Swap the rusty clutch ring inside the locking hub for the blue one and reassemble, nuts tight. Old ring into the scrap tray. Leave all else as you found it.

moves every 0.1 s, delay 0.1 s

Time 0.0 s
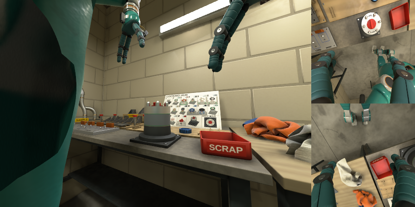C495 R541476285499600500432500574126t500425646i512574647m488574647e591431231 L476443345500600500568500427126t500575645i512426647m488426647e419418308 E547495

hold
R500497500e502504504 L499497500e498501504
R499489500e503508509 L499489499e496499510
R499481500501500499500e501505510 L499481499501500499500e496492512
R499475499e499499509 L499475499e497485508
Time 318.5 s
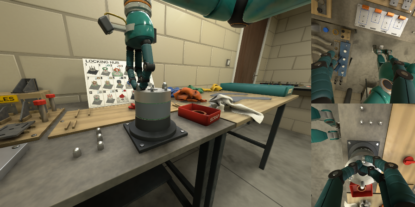C514 R490505320500600500449500586000t500491645i512512647m488498642e562454336 L383439208500600500577500564126t500575645i512426647m488426647e413415148 E460515

R498499501500534501500e502495499
R499499501500534501500
R499500501500535500500
R498500501501535500500
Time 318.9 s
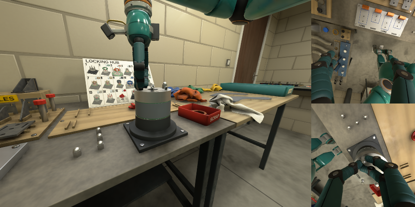C514 R490505319500600499498501600000t500491645i512512647m488498642e562452336 L383439208500600500577500564126t500575645i512426647m488426647e413415149 E460515

R499499501501532500500
R499499502500520500500
hold
hold
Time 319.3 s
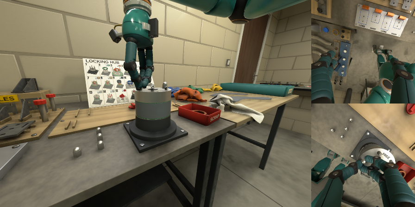C514 R490505319500600500538500592000t500491645i512512647m488498642e562451336 L383439208500600500577500564126t500575645i512426647m488426647e413415149 E460515

R500500500500500500500
hold
R500500501i500480491
hold
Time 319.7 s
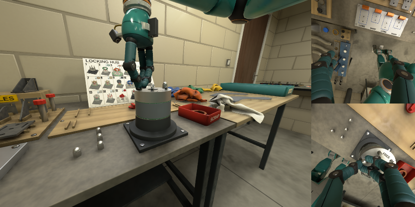C514 R490505318500600499539500592000t500491645i512512647m488498642e562451336 L383439208500600500577500564126t500575645i512426647m488426647e413415149 E460515

R500500500500500500500
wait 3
Rt500517491i500481491
R500499501500502500500t500509496i500491496m500498499
R500499503500504500500t500499500i500500501m500501500
R500499503500502500500t500498500i500502500m500502500
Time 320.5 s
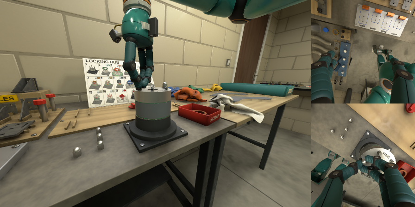C514 R490505318500600500540500592000t500490645i512512647m488498642e562451336 L383439208500600500577500564126t500575645i512426647m488426647e413415149 E460515

Rt500498499i500503500m500503500
Rt500498499i500504499m500504500
R498497501500501501500t500500499i500501500
R496487498501500501500t500496500i500503500m500511503
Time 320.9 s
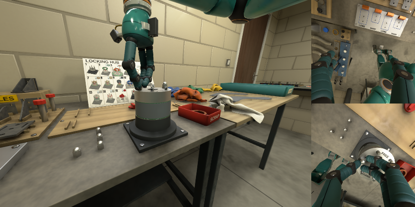C514 R490504319500600499541500591006t500486645i512516647m488501642e562451336 L383439208500600500577500564126t500575645i512426647m488426647e413415148 E460515

R493479495501494500500t500496500i500501500m500512503
R490483493500477499500m500512503
R487492492500461499500t500499500
R484498490500454500500m500504501
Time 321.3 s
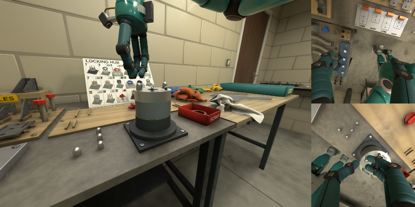C514 R486497317500600500518500598016t500482645i512517647m488513645e558449336 L383439208500600500577500564126t500575645i512426647m488426647e413415149 E460515

R483501489500452500500
R483503489500452500500m500502501e478505501
R482506488500452500500e478507501
R479514486500452500500e475511501
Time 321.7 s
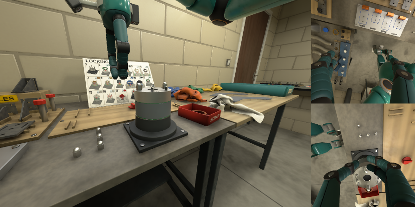C514 R479498312500600500448500586017t500482645i512517647m488516646e549452337 L383439208500600500577500564126t500575645i512426647m488426647e413415148 E460515

R476523484500452500500e470516500
R475528484500453500500e470519499
R476531484500452500500e473521498
R477532484500452500500
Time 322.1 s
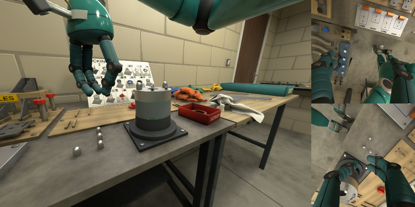C514 R468508305500600500405500530017t500482645i512517647m488516647e536458337 L383438208500600500577500564126t500575645i512426647m488426647e413415149 E460515

R478532485500454500500
R482533487500460500500
R486532491500468501500
R493529495500479501500
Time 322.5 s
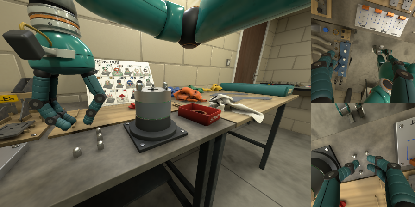C514 R459523299501600500406501466017t500482645i512517647m488516647e525468335 L383439208500600500577500564126t500575645i512426647m488426647e413415148 E460515

R498523498500488500500
R500512500500495500500
R500504500
hold
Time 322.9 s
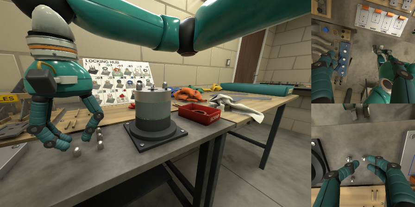C514 R458531298500600500413500451017t500482645i512517647m488516647e523474334 L383439208500600500577500564126t500575645i512426647m488426647e413415148 E460515

hold
R500507501
R500514501
R500516500
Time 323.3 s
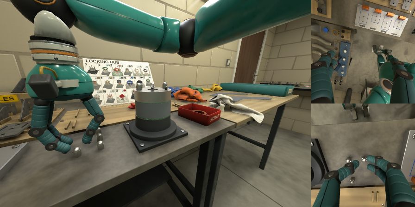C514 R458533299500600500413500452017t500482645i512517647m488516647e523475334 L383439208500600500577500564126t500575645i512426647m488426647e413415148 E460515

R500513500t500504500i500495499m500496500
R500508500i500494499m500495500
Rt500505500i500494500m500495500
Rt500505500i500495500m500495500
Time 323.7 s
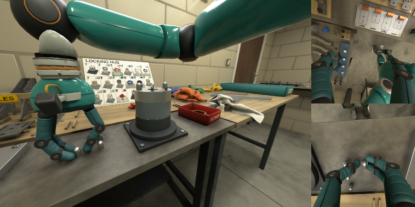C514 R458538299500600500413500452010t500485645i512513646m488513647e523478334 L383439208500600500577500564126t500575645i512426647m488426647e413415148 E460515

Ri500496500m500495500
Rt500505500i500495500m500495500
Rt500499500i500499500m500497500
Rt500503499i500498499m500498499
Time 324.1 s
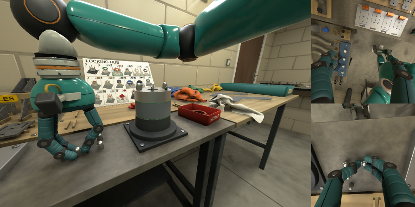C514 R458538299500600500413500452004t500489646i512509647m488509647e523478334 L383439208500600500577500564126t500575645i512426647m488426647e413415148 E460515

Rt500506497i500496498m500496498
Rt500508497i500495498
R500498500t500508497i500495498m500495498
R500485500500497500500
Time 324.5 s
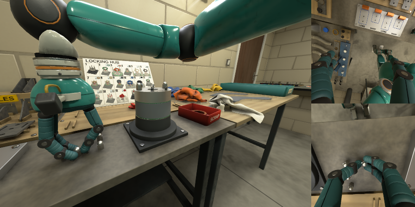C514 R458538299500600500413500452002t500490645i512509647m488509647e523478334 L383439208500600500577500564126t500575645i512426647m488426647e413415148 E460515

R500470501500492500500e500480502
R504462503500482500500e504475503
R508460505500471500500
R514462509500461500500
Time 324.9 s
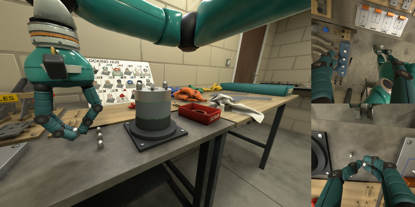C514 R459524300500600500424500435001t500490645i512509647m488509647e524471335 L383438208500600500577500564126t500575645i512426647m488426647e413415149 E460515

R519465513500455500500
R522467515500453499500
R523467515500452499500
R523468517500452500500
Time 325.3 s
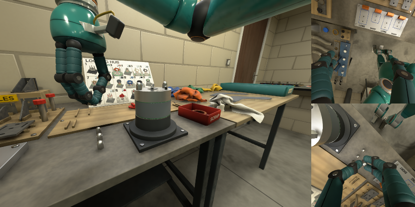C514 R468509305500600500482500402001t500490645i512509647m488509647e533463337 L383438208500600500577500564126t500575645i512426647m488426647e413415149 E460515

R524471519501453500500e528484502
R527478524501457499500e533480500
R529486529500463499500e538485499
R529494533500468500500
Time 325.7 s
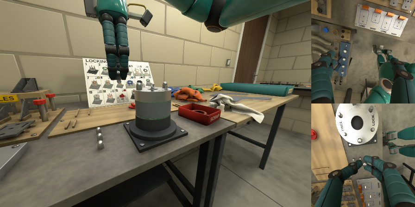C514 R479497315500600500547500412001t500490645i512509647m488509647e546456338 L383438208500600500577500564126t500575645i512426647m488426647e413415149 E460515

R529500535500470500500
R529502536500470499500
R527503533500472499500
R520508524501481500500
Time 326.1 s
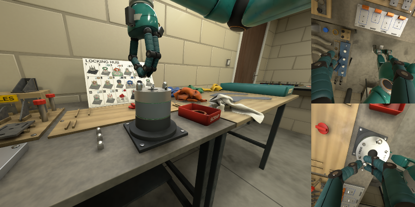C514 R492497330500600499581500441001t500490645i512509647m488509647e563456337 L383439208500600500577500564126t500575645i512426647m488426647e413415148 E460515

R511512514501491500500
R505509506
hold
hold
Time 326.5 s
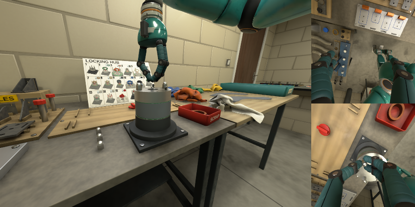C514 R497501335500600500588500452001t500490645i512509647m488509647e570458335 L383439208500600500577500564126t500575645i512426647m488426647e413415148 E460515

hold
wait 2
R500502500
R500504500
R500505500
